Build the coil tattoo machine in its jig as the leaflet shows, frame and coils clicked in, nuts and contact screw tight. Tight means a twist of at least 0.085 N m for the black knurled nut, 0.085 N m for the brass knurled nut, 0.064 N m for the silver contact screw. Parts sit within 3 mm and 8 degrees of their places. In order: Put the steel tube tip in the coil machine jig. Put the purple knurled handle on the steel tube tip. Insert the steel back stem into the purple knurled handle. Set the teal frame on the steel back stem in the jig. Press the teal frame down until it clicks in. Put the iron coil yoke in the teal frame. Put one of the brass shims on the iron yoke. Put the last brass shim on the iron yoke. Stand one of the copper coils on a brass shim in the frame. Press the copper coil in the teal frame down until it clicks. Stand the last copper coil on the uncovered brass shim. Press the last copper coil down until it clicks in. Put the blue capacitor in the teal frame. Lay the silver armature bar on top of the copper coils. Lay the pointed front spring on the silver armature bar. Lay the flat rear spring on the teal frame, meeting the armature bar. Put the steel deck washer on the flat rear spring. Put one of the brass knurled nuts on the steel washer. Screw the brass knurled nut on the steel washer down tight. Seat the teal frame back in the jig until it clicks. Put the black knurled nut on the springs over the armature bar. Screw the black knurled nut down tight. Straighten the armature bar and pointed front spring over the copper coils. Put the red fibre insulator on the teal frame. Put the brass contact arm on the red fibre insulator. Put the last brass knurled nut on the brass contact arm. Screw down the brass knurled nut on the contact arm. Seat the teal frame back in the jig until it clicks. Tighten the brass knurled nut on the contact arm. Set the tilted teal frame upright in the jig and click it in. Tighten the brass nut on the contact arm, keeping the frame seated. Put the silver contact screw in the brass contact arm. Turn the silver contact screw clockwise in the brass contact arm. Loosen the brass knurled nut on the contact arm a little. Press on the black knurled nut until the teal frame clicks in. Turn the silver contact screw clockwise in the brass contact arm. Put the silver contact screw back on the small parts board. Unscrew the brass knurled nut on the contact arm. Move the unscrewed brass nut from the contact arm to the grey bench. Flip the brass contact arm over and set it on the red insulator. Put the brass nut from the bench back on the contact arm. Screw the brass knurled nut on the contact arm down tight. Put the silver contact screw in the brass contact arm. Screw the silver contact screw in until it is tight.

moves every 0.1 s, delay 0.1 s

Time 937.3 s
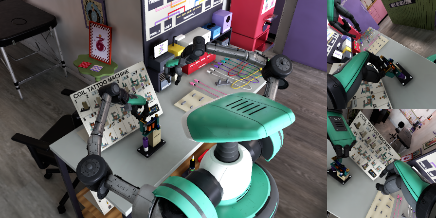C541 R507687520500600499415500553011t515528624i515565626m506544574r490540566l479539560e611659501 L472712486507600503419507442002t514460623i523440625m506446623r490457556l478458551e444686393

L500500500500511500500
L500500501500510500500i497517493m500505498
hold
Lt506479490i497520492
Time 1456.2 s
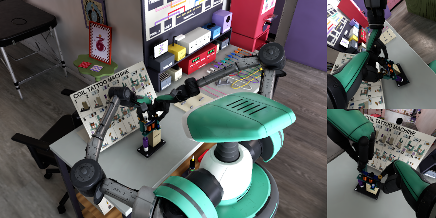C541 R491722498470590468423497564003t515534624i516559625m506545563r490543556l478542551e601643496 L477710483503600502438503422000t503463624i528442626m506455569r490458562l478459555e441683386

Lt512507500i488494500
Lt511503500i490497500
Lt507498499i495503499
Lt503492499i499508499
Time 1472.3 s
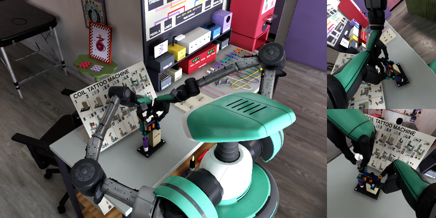C541 R491722498470590468423497564003t515534624i516559625m506545563r490543556l478542551e601643496 L477709483503600502438503422003t515467624i516441625m507456564r490458557l478459552e441683387

Lt502490497m500499499r499499499l500499499
hold
hold
L501499499
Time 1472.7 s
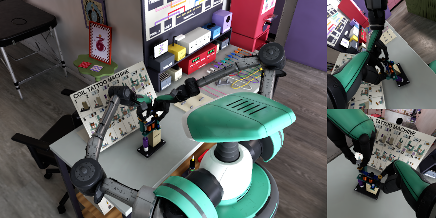C541 R491722498470590468423497564003t515534624i516559625m506545563r490543556l478542551e601643496 L477709483503600502438503422004t516466624i516441625m507455563r490458556l478458551e441683387

L501498499
L500497499
L500497500
L500497500
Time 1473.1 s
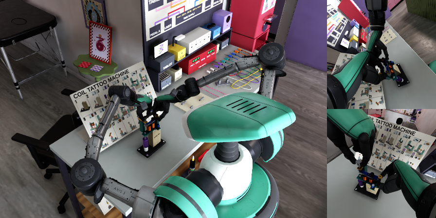C541 R491722498470590468423497564003t515534624i516559625m506545563r490543556l478542551e601643496 L477708483503600502438503422004t516466624i516441625m507455563r490458556l478458551e441682387

hold
L501497499
hold
L501497499
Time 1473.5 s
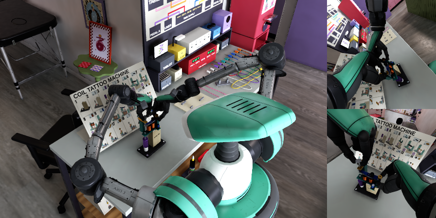C541 R491722498470590468423497564003t515534624i516559625m506545563r490543556l478542551e601643496 L478708483503600502438503422004t516466624i516441625m507455563r490458556l478458551e441682387

L500498500
Rt500518493 L500497500
L500497500
hold
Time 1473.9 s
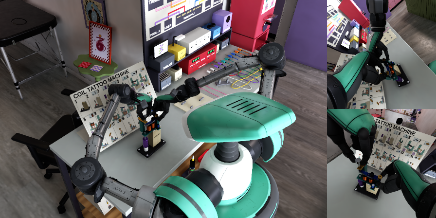C541 R491722498470590468423497564003t515534624i516559625m506545563r490543556l478542551e601643496 L478707483503600502438503422004t516466624i516441625m507455563r490458556l478458551e442682387

L500498500
L501498500
hold
L500499499
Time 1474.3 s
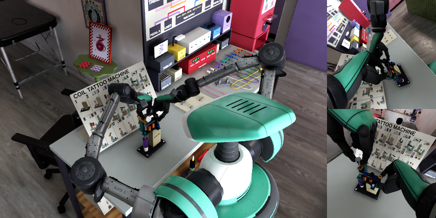C541 R491722498470590468423497564003t515534624i516559625m506545563r490543556l478542551e601643496 L478706483503600502438503422004t516466624i516441625m507455563r490458556l478458551e442681387

hold
hold
hold
L501501500
hold
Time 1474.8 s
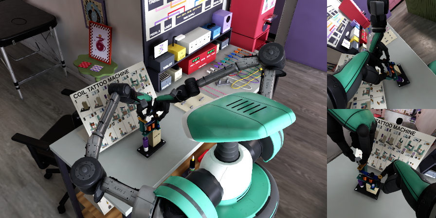C541 R491722498470590468423497564003t515534624i516559625m506545563r490543556l478542551e601643496 L477706483503600502438503422004t516466624i516441625m507455563r490458556l478458551e442681387

L501501500
L500501500
L500502500
hold
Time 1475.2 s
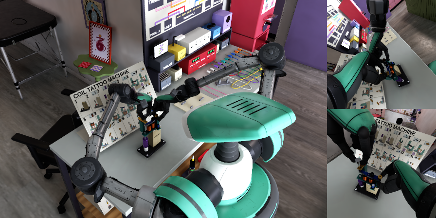C541 R491722498470590468423497564003t515534624i516559625m506545563r490543556l478542551e601643496 L478707483503600502438503422004t516466624i516441625m507455563r490458556l478458551e442682387

hold
L500500499
hold
hold
hold
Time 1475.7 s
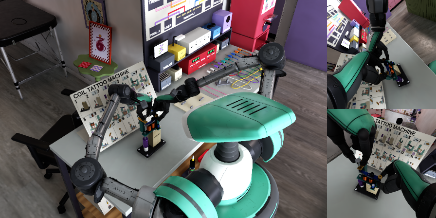C541 R491722498470590468423497564003t515534624i516559625m506545563r490543556l478542551e601643496 L477707483503600502438503422004t516466624i516441625m507455563r490458556l478458551e441682387

L501499500500503500500
L501500500500507500500
L501501500500509500500
L500501500500510500500
L500500500500511500500
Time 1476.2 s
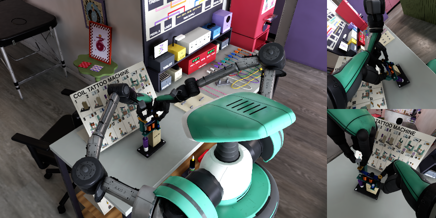C541 R491722498470590468423497564003t515534624i516559625m506545563r490543556l478542551e601643496 L478707483503600502432503426004t516466624i516441625m507455563r490458556l478458551e442683388

L500501499500511500500
L500501499500511500500e503499506
L500501500500511500500
L501501500500511501500
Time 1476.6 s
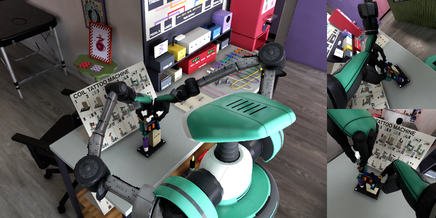C541 R491722498470590468423497564003t515534624i516559625m506545563r490543556l478542551e601643496 L478708483503600501422503437004t516466624i516441625m507455563r490458556l478458551e443684391

L501501500500510500500
L500501499500510500500
L500501499500511500500
L500500500500509500500
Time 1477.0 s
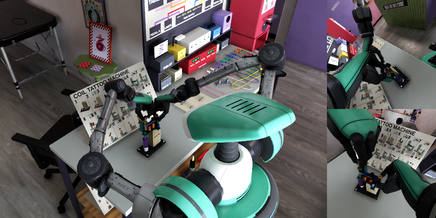C541 R491722498470590468423497564003t515534624i516559625m506545563r490543556l478542551e601643496 L478708483503600501414503450004t516466624i516441625m507455563r490458556l478458551e445684395

hold
hold
hold
hold
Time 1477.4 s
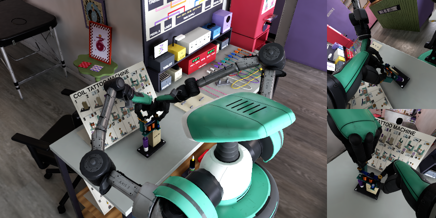C541 R491722498470590468423497564003t515534624i516559625m506545563r490543556l478542551e601643496 L478709483504600501410503457004t516466624i516441625m507455563r490458556l478458551e446684397

L501500500
L501501500
hold
L500501499
L500501499
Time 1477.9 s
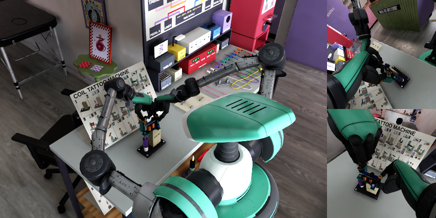C541 R491722498470590468423497564003t515534624i516559625m506545563r490543556l478542551e601643496 L478709483503600501410503457004t516466624i516441625m507455563r490458556l478458551e446684397

hold
L500501500
Rt501518494
hold
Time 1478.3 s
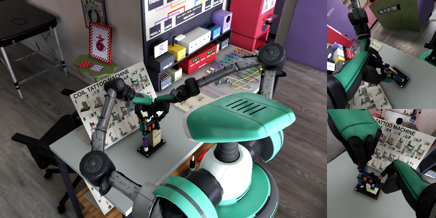C541 R491722498470590468423497564003t515534624i516559625m506545563r490543556l478542551e601643496 L478709483503600501410503457004t516466624i516441625m507455563r490458556l478458551e446685396

Lt500491497r500499500
hold
hold
Lt501495499i501505499
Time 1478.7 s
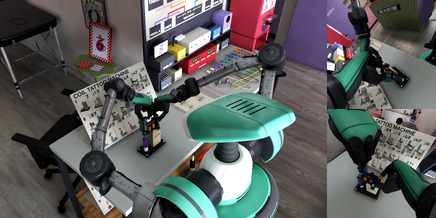C541 R491722498470590468423497564003t515534624i516559625m506545563r490543556l478542551e601643496 L478710483503600501410503457004t515467624i516441625m507455563r490457556l478458551e446685396

Lt501500500i500499500r500501500
Lt501501500
Lt501502500i500499500
Lt500502500i499498500
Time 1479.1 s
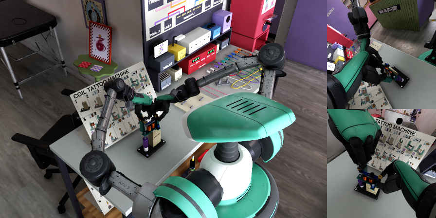C541 R491722498470590468423497564003t515534624i516559625m506545563r490543556l478542551e601643496 L478710483503600501410503457006t515468624i516439626m507455563r490458556l478458551e446685396

Lt500503500i499497500
Lt500504500i500494500m500502503r500501503l500502503
Lm500501504r500501504l500501503
Li500497500m500501507r500503505l501502506
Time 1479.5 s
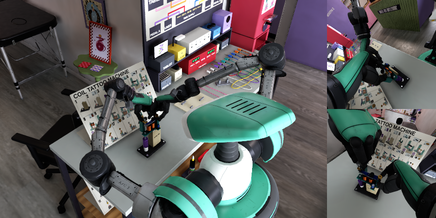C541 R491722498470590468423497564003t515534624i516559625m506545563r490543556l478542551e601643496 L478710483503600501410503457011t515471624i515436626m507455564r490458557l478458551e446685396

Lt500501500r500501506l501501503
L500496499m499500503
L500490499m499500502r500499503l500500502
L499485499500498500500m500500502r500500502
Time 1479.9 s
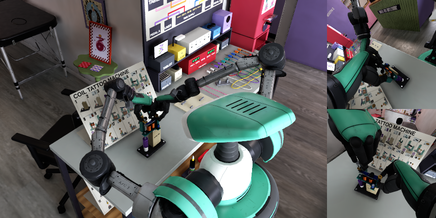C541 R491722498470590468423497564003t515534624i516559625m506545563r490543556l478542551e601643496 L478709483503600501410503457014t515473624i515433626m507456570r490460564l478460556e446685396

L496483497500496501500m500500502
L491487494500492501500m500500502r500500501l500500502
L486492491499488501500m500500502
L482496489499485501500m500500502l501500501e489495478
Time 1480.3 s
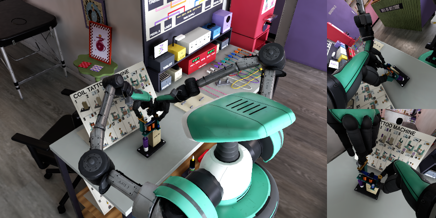C541 R491722498470590468423497564003t515534624i516559625m506545563r490543556l478542551e601643496 L475703482502600501414502450014t515473624i515433626m506457573r490460566l478460559e445682393

L481498488499483501500l501501501e488495474
L481498488500483501500
L482499488500484501500
L482497489500485501500
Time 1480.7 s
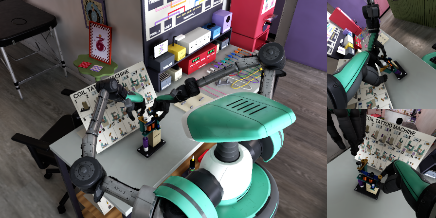C541 R491722498470590468423497564003t515534624i516559625m506545563r490543556l478542551e601643496 L468703478501600500425501433014t515473624i515433626m506457574r490460566l479461560e441681386

L484498490499486501500
L489498493499490501500
L495499497499495500500
hold
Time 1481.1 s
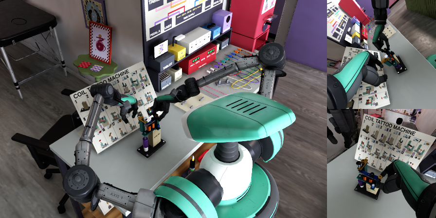C541 R491722498470590468423497564003t515534624i516559625m506545563r490543556l478542551e601643496 L462702474500600499440499420014t515473624i515433626m506457574r490460566l479461560e438680378

L500500500500500500500
hold
Rt501514495i502485494 L499500498t500499501i500503500
Rt501505499i501495499 L494500492t500498500i500504499l500500499
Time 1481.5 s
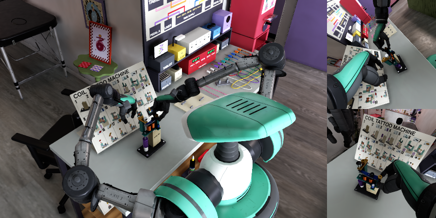C541 R491722498470590468423497564003t515534624i516559625m506545563r490543556l478542551e601643496 L462702474500600499440499420014t515473624i515433626m506457574r490460566l479461560e438680378

Rt500499500i500501500 L489499485t500493499i501509498m500500497r500500498l500500498
Rt500499500i500501500 L485499481t500499500i500501500m499500500r500500501l500499500
R500498500t500498500i500502500 L485499482m500500501r500500501l500500501
R502493502t500498500i500502500 L490500488i499496501r500500501
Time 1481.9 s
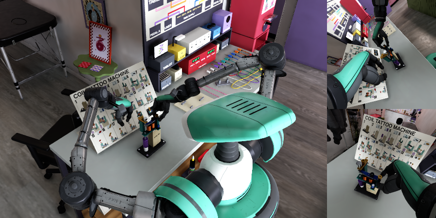C541 R491721498470590468423497564007t515532624i516562626m506545563r490543556l478542551e601643496 L456702467500600500440500420008t515470624i516437625m506457574r490460566l479461560e437681372

R505485505t500495500i500505500m500500502r500499501l500499501
R508477507m500501504r500500503l500500503
R508472507500499500500m500500505r500499504l500499504
R503476502504496497500m500498507r500499503l501497504
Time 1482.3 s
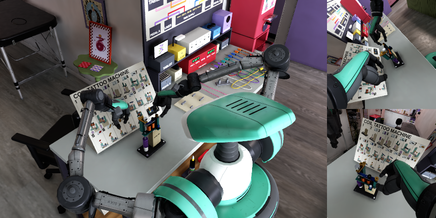C541 R493715500470590468423497564013t515527624i516566626m506546566r490543558l478541553e606644495 L455702466500600499440500420010t515471625i515435625m506457574r490460566l478461560e436682371

R498484497508492495500t500499500r500497504l501498505
R494490494510490493500m500499504r500498504
R493491493510490493500m500500502r500498503
R493490493510490493500m500500502r500500502l500500502
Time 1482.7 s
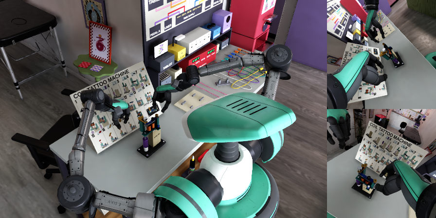C541 R492708499481595477416496554014t515527624i516567626m507543572r490540564l478539558e605643494 L455702466500600499440499420011t515471625i515435625m506457574r490460566l478461560e436681371

R494490492511490493500m500500502r500500502
R494490492511490493500
R493491491510490493500l501500500
R492491491510489493500
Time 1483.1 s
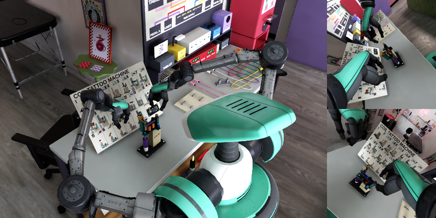C541 R490705497492599488410498543014t515526624i516567626m507543574r490540565l478539560e600639493 L455702466500600499440499420011t515471625i515435625m506457574r490460566l478461560e436681371

R492492491510489494500e486497502
R492494491508488496500e490503506
R493495492504487499500
R493498491501485500500
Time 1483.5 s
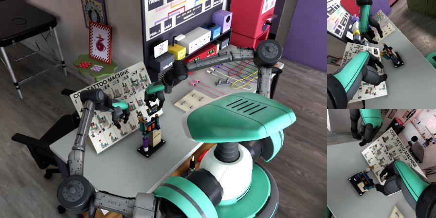C541 R487702493500600500403500525014t515526624i516567626m507543574r490540565l479539560e594638494 L455702466500600499440499420011t515471625i515435625m506457574r490460566l478461560e436681371

R492499490500484501500
R491500490500484501500
R491499490500484502500
R491499489499484502500
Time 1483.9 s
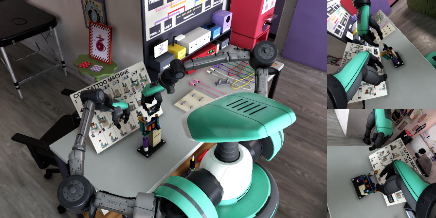C541 R484702490499600500400499506014t515526624i516567626m507543574r490540565l479539560e592641497 L455702466500600499440499420011t515471625i515435625m506457574r490460566l478461560e437681371

R491500489499483501500
R491501490500484501500
R491500490500484501500
R493500491500486501500
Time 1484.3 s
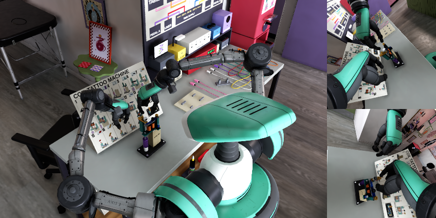C541 R480702486498600500401498483014t515526624i516567626m507543574r490540565l479539560e588646500 L455702466500600499440499420011t515471625i515435625m506457574r490460566l478461560e436681371

R495500493499489501500
R497500496499494501500
hold
hold
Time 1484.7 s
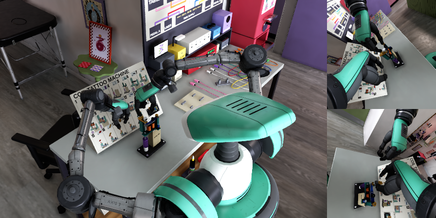C541 R478702483497600498405496470014t515526624i516567626m507543574r490540565l479539560e585649503 L455702466500600499440499420011t515471625i515435625m506457574r490460566l478461560e436681371

hold
R500507502500501500500
R501515504
R501519503500501500500
R501516501
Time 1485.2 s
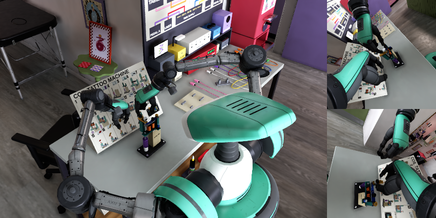C541 R478706484497600498404496471014t515526624i516567626m507543574r490540565l479539560e585649503 L455702466500600499440499420011t515471625i515435625m506457574r490460566l478461560e436681371

R500509500
hold
hold
Rt500502500i500496500
Rt500505500i500494500
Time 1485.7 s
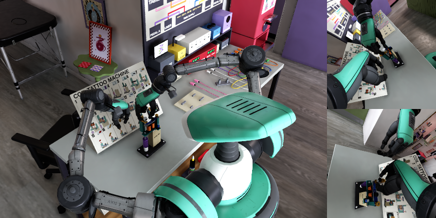C541 R478709484497600498404496471014t515526624i516567626m507543574r490540565l479539560e585650504 L455702466500600499440499420011t515471625i515435625m506457574r490460566l478461560e436681371

Ri500494500
Rt500504500i500493500
Rt500504500i501493500
Rt500504500
